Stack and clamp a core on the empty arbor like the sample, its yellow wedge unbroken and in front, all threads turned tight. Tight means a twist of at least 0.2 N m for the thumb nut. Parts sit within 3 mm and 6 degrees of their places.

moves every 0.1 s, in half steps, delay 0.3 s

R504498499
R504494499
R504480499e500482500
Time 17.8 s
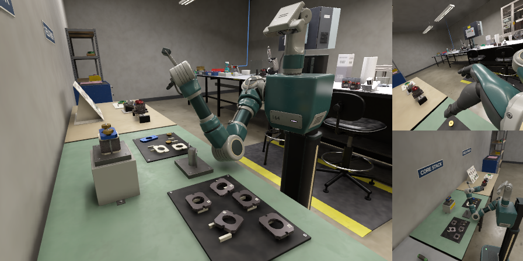C518 R481524501452547574567466566096t515488623i521606624m504606625r487607622l472604602e530582445

R502464499e501464502
R504450501e498450501
R504444501e495448497
R504446499e495450497
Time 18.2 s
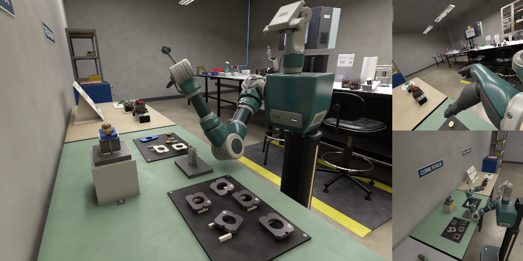C518 R481520501452547574567466566096t515488623i521606624m504606625r487607622l472604602e529578445

R502454499e498456501
R502458499e501458502
R504466501e504464505
R504480501e505478505
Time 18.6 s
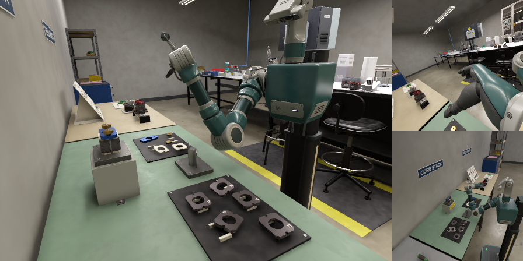C518 R481509501452547574567465566096t515488623i521606624m504606625r487607622l472604602e529568445

hold
hold
hold
hold
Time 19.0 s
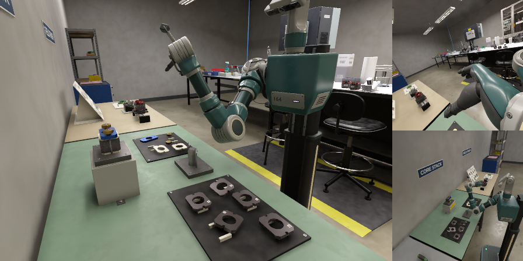C518 R481505502452547574567466566096t515488623i521606624m504606625r487607622l472604602e530563446

hold
R504498499 B501506496
B504518487
B507534476
B510548468
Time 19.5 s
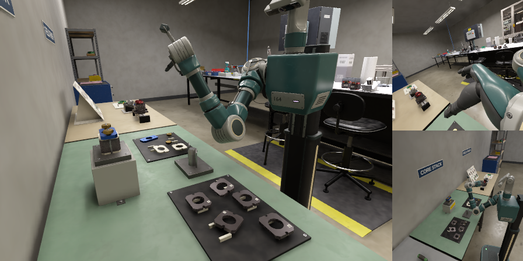C518 R481505502452547574567466566096t515488623i521606624m504606625r487607622l472604602e530563445

B512557463
B513559461
B513556461
B511549466
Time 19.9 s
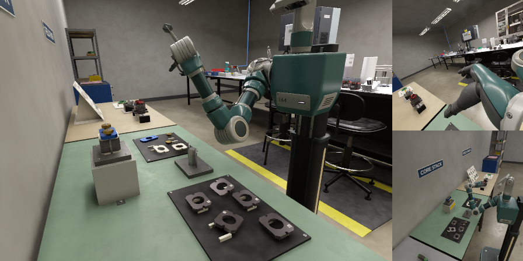C518 R489505497457547577572466561096t515488623i521606624m504606625r487607622l472604602e535563435

B508537474
B505522485
hold
hold
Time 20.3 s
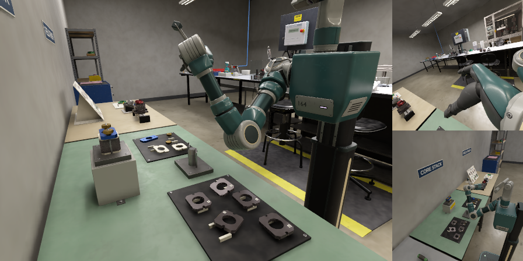C518 R501505487466547581578465553096t515488623i521606624m504606625r487607622l472604602e539563424

hold
hold
hold
hold
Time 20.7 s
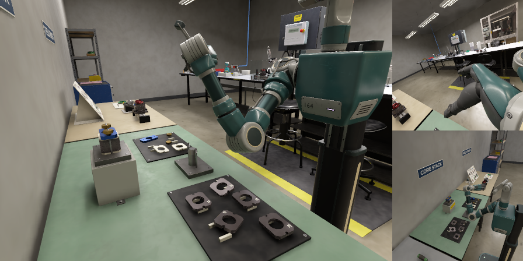C518 R503505487467547582578466552096t515488623i521606624m504606625r487607622l472604602e540563423

hold
hold
hold
R504498499
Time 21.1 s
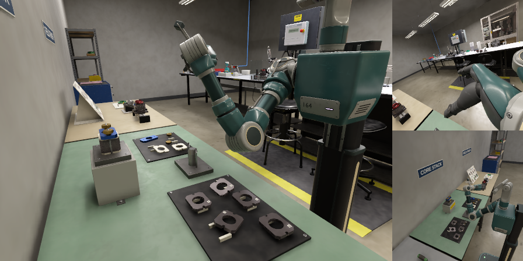C518 R503505487467547582578466552096t515488623i521606624m504606625r487607622l472604602e540563423

R504496499502500501500
R502492501503500503500
R501488504505498505500e490506515
R501484504508498506500e486508523
R501480504512498507500e485512529
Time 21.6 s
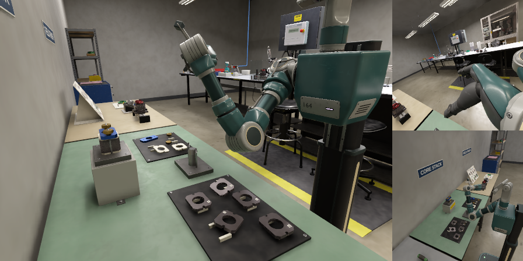C518 R503504487467546582579465551096t515488623i521606624m504606625r487607622l472604602e540563423

R500474506515498508500e484512532
R500470506517496508500e481512536
R499468504519496509500e479514543
R499464502522494511500e477516550
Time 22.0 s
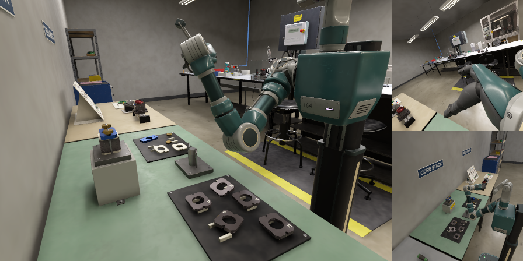C518 R502501488464540584579466550096t515488623i521606624m504606625r487607622l472604602e537565428

R498460501524494512500e476514557
R499458496528492511500e476514563
R500456492530492510500e478514569
R498456486534492509500e477514575
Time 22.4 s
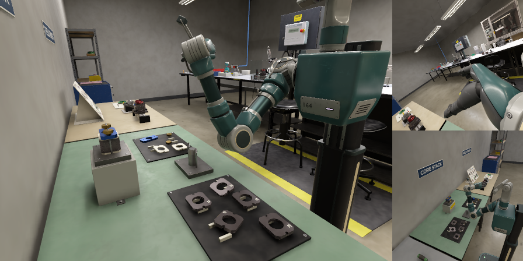C518 R501493489459525588580464548096t515488623i521606624m504606625r487607622l472604602e532568438

R497454480538490508500e479510581
R494456473541488507500e481510586
R495458466543488506500e482506592
R492462458547488503500e486502597
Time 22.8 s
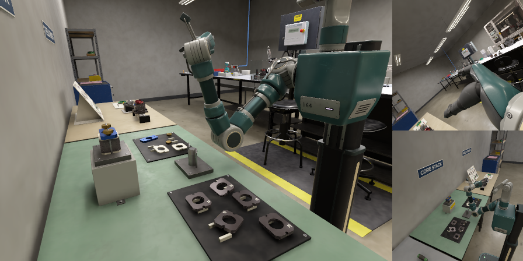C518 R499483487453502588580460544096t515488623i521606624m504606625r487607622l472604602e527571452

R488468451548486501500e489496603
R486478444551486498500e495492607
R485488438555486495500e500486612
R479502433557486490500e505482613
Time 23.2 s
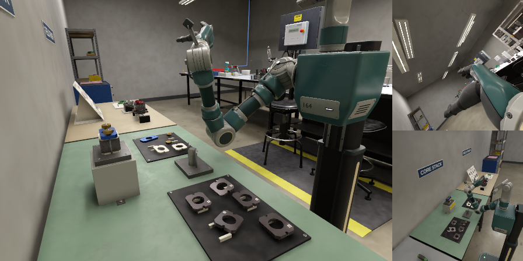C518 R497474480446474580578450537096t515488623i521606624m504606625r487607622l472604602e524571472

R476516430558486486500e509474612
R472532429560488483500e513466613
R468548430561488479500e518456615
R466566437561490474500e524448614
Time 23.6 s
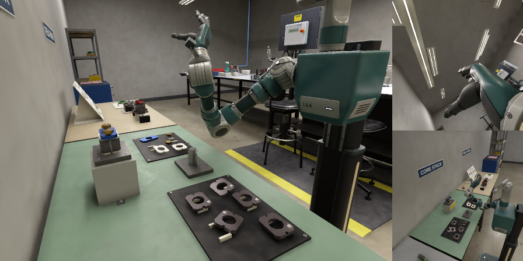C518 R492472466437449559573435522096t515488623i521606624m504606625r487607622l472604602e524568494

R464582446562490470500e529440610
R465598458562492468500e532430605
R467608470564494468500e536422600
R476610482563492472500e541416592
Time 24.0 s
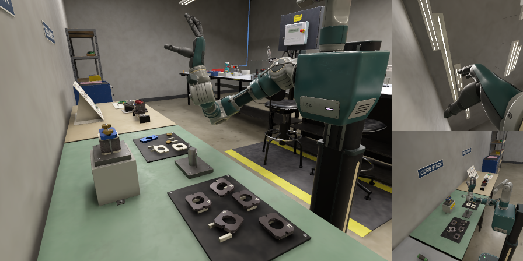C518 R485482451425441529561421495096t515488623i521606624m504606625r487607622l472604602e528558517

R487606489564486478500e542406582
R501596489567476485500e544398575
R516584483572462490500
R528578480574454490500
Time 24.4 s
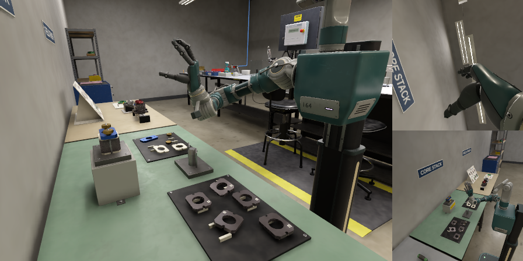C518 R478505444413451499545420461096t515488623i521606624m504606625r487607622l472604602e535541535

R528578482574454481500
R524578491569462472500
R516578504563476466500
R509574518555488458500e539452520
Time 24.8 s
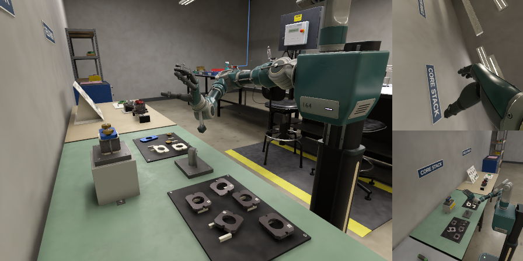C518 R481523439416469456554443438096t515488623i521606624m504606625r487607622l472604602e544522546

R504568530547502452500e543468521
R501558539538514450500e543480519
R502550543529522448500e543484519
R503544547521530450500e539492514
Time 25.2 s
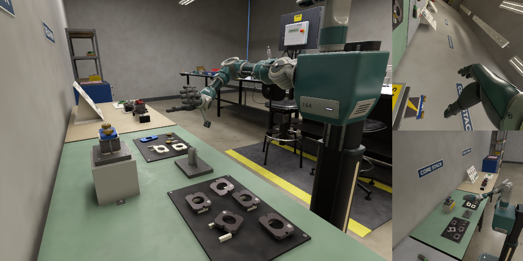C518 R483541440422513439551459425096t515488623i521606624m504606625r487607622l472604602e552512551

R503536547514534454500e539502514
R503530549509538460500
R501524549504542463500
R501520549501542466500e534508511
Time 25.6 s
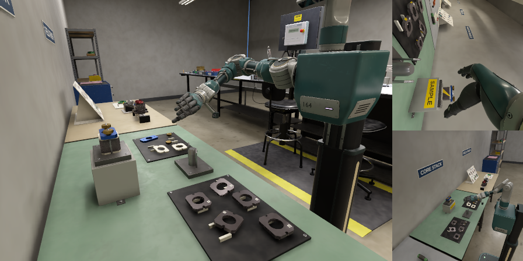C518 R483553451424551459523462410096t515488623i521606624m504606625r487607622l472604602e560510554

R501514548496542470500e532506510
R503512547493544475500e531510508
R504510543492544479500e529520508
R503506539491542482500e525522508
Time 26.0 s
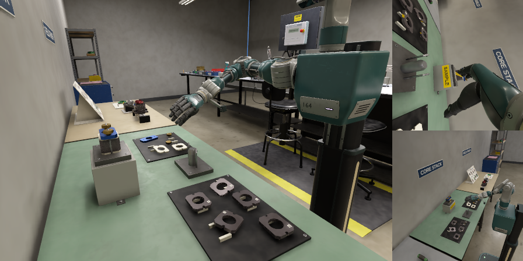C518 R483559462431570482487463408096t515488623i521606624m504606625r487607622l472604602e567512556

R502504535487538485500
R503502532486536487500
R504500530487534489500
R505498524487530491500
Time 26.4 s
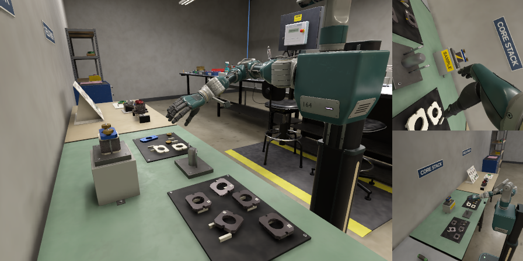C518 R483561472439579496454461420096t515488623i521606624m504606625r487607622l472604602e572517558

R503498520488528495500e518522503
R503498518488524495500e515524500
R502498514491520496500
R503500512493516498500
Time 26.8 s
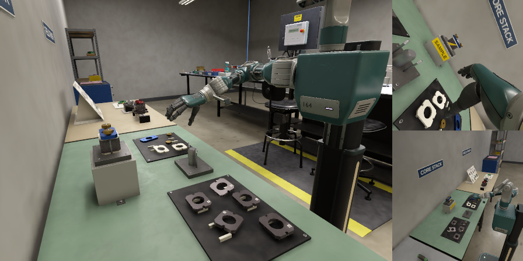C518 R483561478445584501435458437096t515488623i521606624m504606625r487607622l472604602e576520558

R504498507494514500500
R504498505496510499500
R502498501498506499500
R500498500
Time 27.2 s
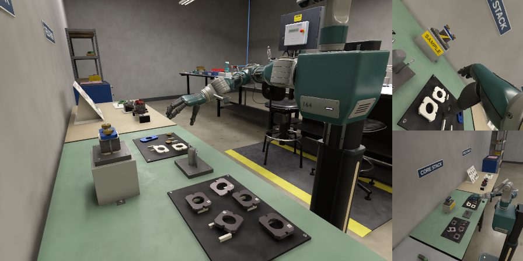C518 R484561482447585503426456450096t515488623i521606624m504606625r487607622l472604602e577523558

hold
hold
hold
hold
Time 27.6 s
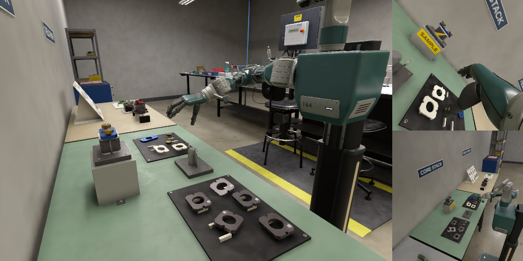C518 R484561482448585503424455453096t515488623i521606624m504606625r487607622l472604602e577523558

hold
R503500497
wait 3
R496518501499500488500t500504501i500496501m500496500r500496500l500497502
R491542507497500474500t500510501i500490501m500490500r500490500l500493504
R484566511497502461500t500511501i500488501m500488500r500488500l500491505e462484496
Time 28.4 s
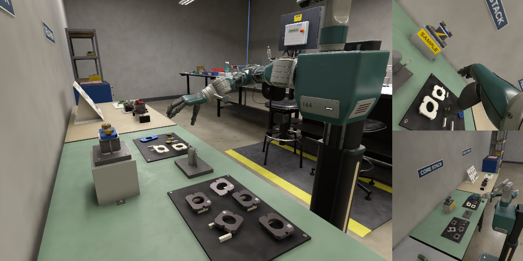C518 R484561482448585503424455453096t515488623i521606624m504606625r487607622l472604602e577523558

R481576514496502455500t500512500i500488500m500488500r500488500l501491504e452486493
R479582512497500451500t500508500i500494500m500493500r500494500l501493503
R480582512495500452500t500511501i500495500m500497500r500494500l500495502
R486572508496502464500t500503500i500499500m500498500r500498500l500496501
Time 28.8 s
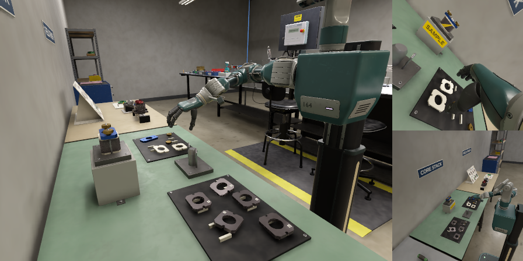C518 R482573484470595502415474455079t515500624i521593626m504594625r488594622l472595607e570520557

R493558506497502476500t500503500m500499500r500496500l500497501
R501544502t501515499i500493500m500495500
R502534501t499500500i500498500m500498500
R504520499500500500500t500505500i500496500m500497500
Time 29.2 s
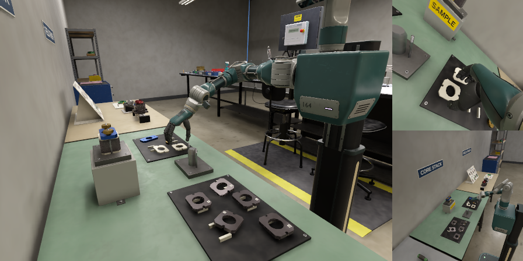C518 R479589486497600499411497455067t515507625i521589625m504590625r488589622l473589609e559518554

Rt499492500i500501500
Ri500501500
hold
hold
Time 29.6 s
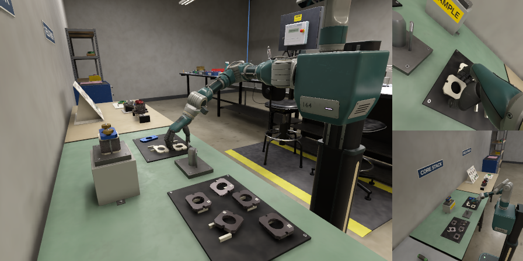C518 R479594486499600499411499455059t515512625i521585626m504587625r488587622l473589609e557518553

hold
R502498499
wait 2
R504498499t500505500i500495500m500494500r500495500l500495500
Rt500510500i500489500m500489500r500489500l500490500
Rt500511500i500488500m500488500r500488500l500489500
R502498499t500511500i500489500m500489500r500489500l500490500
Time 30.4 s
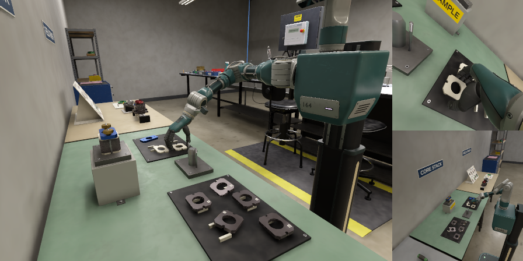C518 R479594486499600499411499455064t515507625i521586626m504587625r488587622l473589609e557518553

Rt501505500i500500499m500501500r500499500l500498500
Rt501512499i500499499m500501499r500499500
Rt501518498i500497499m500501499
Rt500516498i500494500m500498499
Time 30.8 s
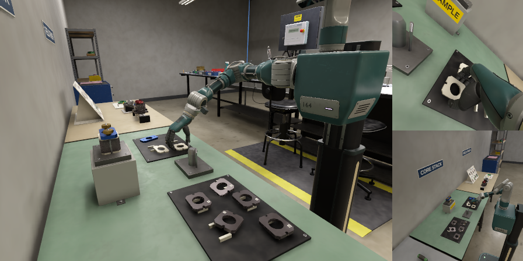C518 R479593487499600499411499455052t515510625i521577626m504577626r487576622l473576610e557518553

Rt500516498i500491499m500494499l500498500
Rt499515498i500490499
hold
hold
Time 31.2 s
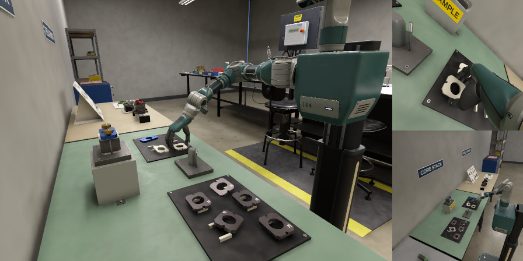C518 R479593487499600499411499455052t516514625i521580625m504580625r487578622l473577609e557518553

R503484497
R503468497
R502446499
R503428497
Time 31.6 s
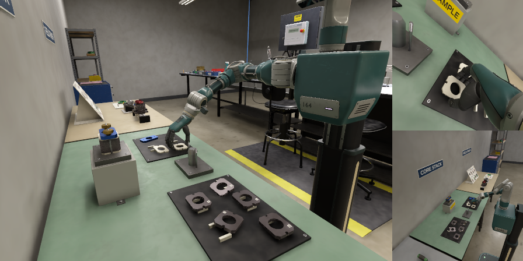C518 R479593487499600499411499455051t515513625i521579625m504579625r487578622l472575609e557518553

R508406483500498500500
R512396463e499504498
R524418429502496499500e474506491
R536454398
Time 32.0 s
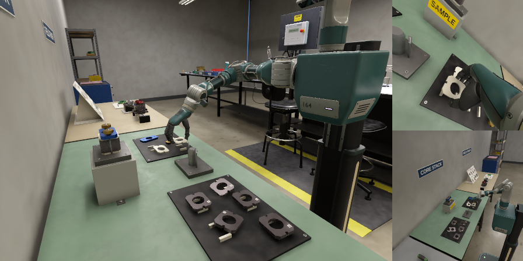C518 R479581486499600499411499455051t515513625i521579625m504579625r487578622l472575609e560517554

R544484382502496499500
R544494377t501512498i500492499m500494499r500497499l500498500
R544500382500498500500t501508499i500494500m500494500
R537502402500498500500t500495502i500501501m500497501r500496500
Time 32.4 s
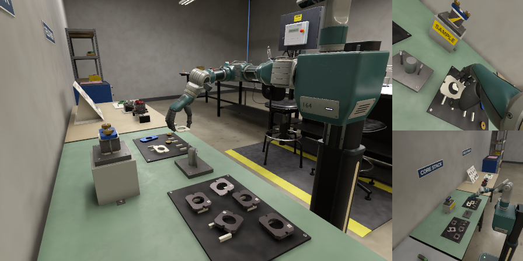C518 R485567471499600500412499453035t515524624i521573625m504575625r487576622l472575609e551518550

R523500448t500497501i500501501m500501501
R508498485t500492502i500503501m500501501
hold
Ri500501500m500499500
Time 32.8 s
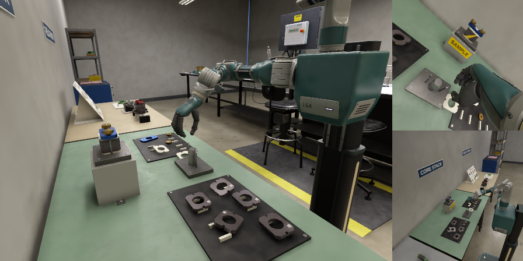C518 R493567449499600500412499452026t515529624i521568625m504570625r487573621l472573609e537517541

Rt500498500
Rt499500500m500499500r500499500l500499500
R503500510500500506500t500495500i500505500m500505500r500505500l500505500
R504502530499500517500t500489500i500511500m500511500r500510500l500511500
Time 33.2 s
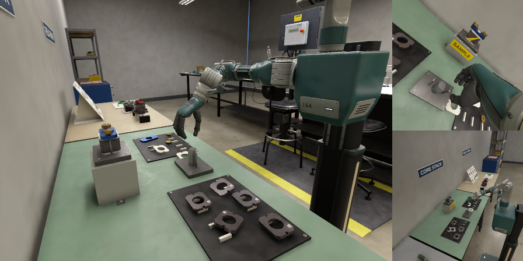C518 R493567449499600500412499452032t515523625i521570625m504571626r487572622l472573609e537517541

R506512552499502532500t500484500i500515500m500516500r500516500l500516500
R506524567497502542500t500482500i500517500m500517500r500516500l500515498
R508536566498500546500t500485500i500514500m500514500r500514500l500511497
R512544557497500542500l500507498
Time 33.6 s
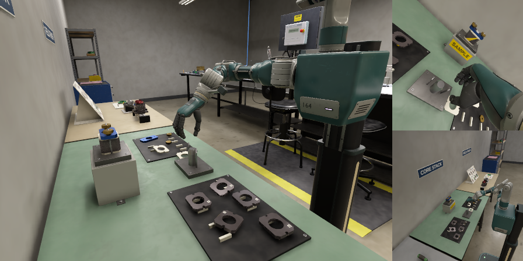C518 R492568453491600499413492452046t515517625i521578625m504578626r487578622l472581610e544517547

R512548544498500538500
R511542532498500530500
R508532521500500521500
R505518509501500512500
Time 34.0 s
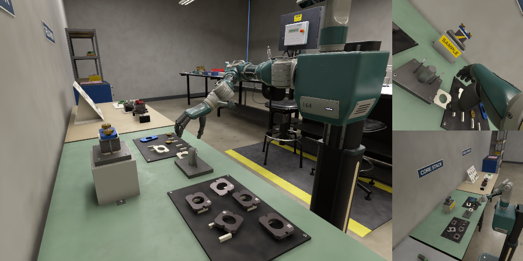C518 R493575466462592497419465454079t515500625i521594626m504594626r487594622l472596607e560517554

hold
hold
R499498498500500500500
hold
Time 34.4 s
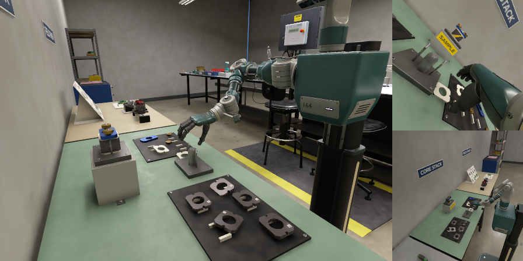C518 R493581470450586497424454454080t515499625i521594626m504594626r487595622l472594607e561517555

hold
R491508498503500487500t500502500i500497500m500497500r500497500l500496501
R480518495504502470500t500503500i500496500m500496500r500496500
R467526495506504457500t500503500i500495500m500496500r500496500
R462530492509504450500t500503500m500496500r500497500
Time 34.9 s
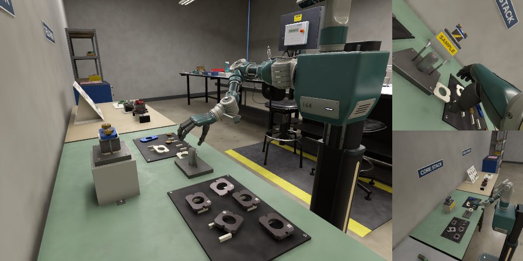C518 R493581470450587497424455454080t515499625i521594626m504594626r487595622l472594607e561517554

R466534491507504452500t500503500
R473538491507502459500t500499500m500500499
R484540494505502472500t500504500i500497500m500499500
R495536497t500501500i500499500
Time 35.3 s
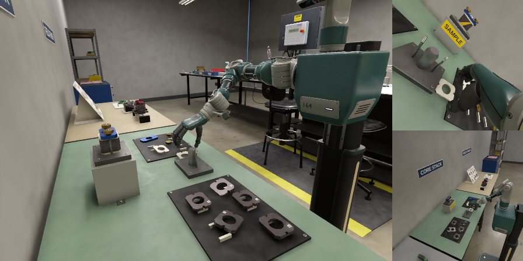C518 R487587469479598503413483454072t515503625i521589625m504589626r487590622l473587610e550518550

R504526499t500502500i500499500
R504512501t500507500i500496500m500497500
R504504499500500500500t500500499i500501500m500500499
Ri500502500m500501500
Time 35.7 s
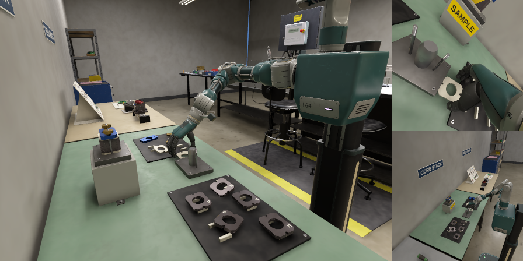C518 R484595468496600506411499455068t515505625i521587625m504588625r487589622l473587610e544519546

Rt500499500i500501500m500499500
Rt500506500i500494500m500493500r500494500l499498499
Rt500512500i500489500m500488500r500489500l499492499
Rt500513500i500488500m500488500r500488500
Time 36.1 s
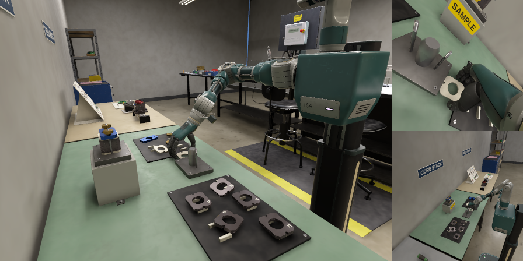C518 R484596468496600505411498455066t515506624i521586625m504588625r487589622l473587610e544519546

R504504501t500512500i500488500m500489500r500488500l500490499
Rt500503500i500501500m500499500r500496500l500498500
Rt500509500i500499500m500499499
Rt501515498i500496499m500497498
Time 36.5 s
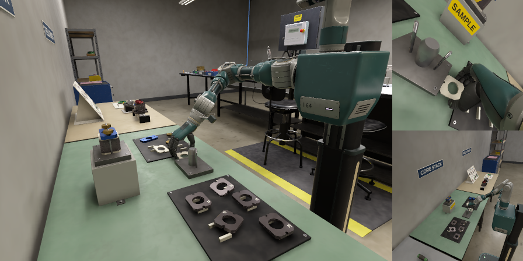C518 R484595468495600505411498455053t515512624i521580626m504579626r487578622l472579609e544519546

hold
Rt501515498i500492499m500492499r500498500l500498500
Ri500491499r500497500
Rt500514498
